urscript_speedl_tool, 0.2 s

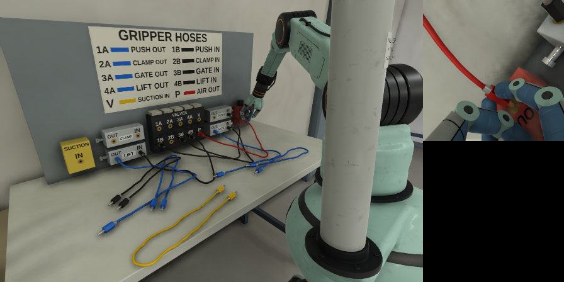R 187 340 1134, -25 93 28, -61 -38 70, 18, tips 0 27 99, 11 4 142, -12 1 143. Base. Camera 413, 0 37 93, 100 1 0

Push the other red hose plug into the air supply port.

speedl(in_tool([-0.010, 0.004, -0.018, -0.14, 0.05, -0.15]), a=5)
rq_move(249)
set_thumb([0.000, 0.000, 0.000])
set_index([0.000, 0.000, 0.000])
set_middle([0.000, 0.000, 0.000])
set_base([0.000, 0.000, 0.00])
